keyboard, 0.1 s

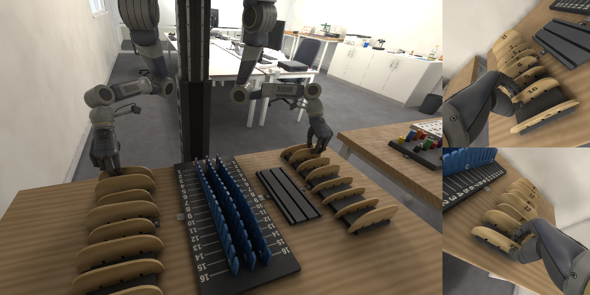R -315 461 496, 1 100 -3, 32 -3 -95, 14, tips 15 32 125, 23 61 125, 6 61 125, -10 40 66, -21 39 59. L 414 471 685, 1 100 -3, -32 3 95, 14, tips 15 -32 124, 24 -61 125, 7 -61 125, -10 -40 66, -21 -39 59. Base. Camera 517, 4 58 82, 100 -6 0

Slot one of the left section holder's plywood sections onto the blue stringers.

L> x1 thumb 0 -3 0 index 0 2 0 middle 0 2 0
